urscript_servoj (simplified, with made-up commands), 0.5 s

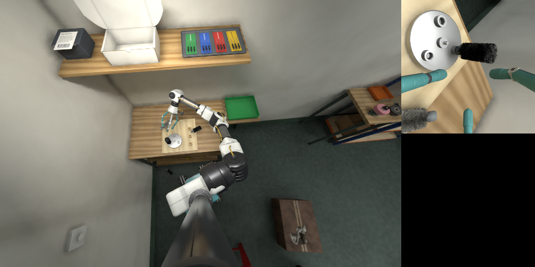R joints 54 21 -52 70 99 -94 -54, 548 9 953, -42 62 -66, 9 75 65, 73, tips 0 -43 199, 37 22 199, -37 21 199. Torso joints 483. Base. Camera 28 -33 1982, 32 -16 -93, -46 -89 0
servoj([0.9512, 0.3691, -0.9107, 1.2171, 1.7363, -1.6467, -0.9506])
rq_move(148)
set_thumb([0.000, -0.043, 0.199])
set_index([0.037, 0.022, 0.199])
set_middle([-0.037, 0.021, 0.199])
set_torso([0.483])
set_base([0.000, 0.000, 0.0000])

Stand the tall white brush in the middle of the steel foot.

servoj([1.0933, 0.2868, -1.0774, 1.2161, 1.4237, -1.6024, -1.8571])
set_middle([-0.038, 0.022, 0.199])
set_base([0.000, 0.000, -0.0001])
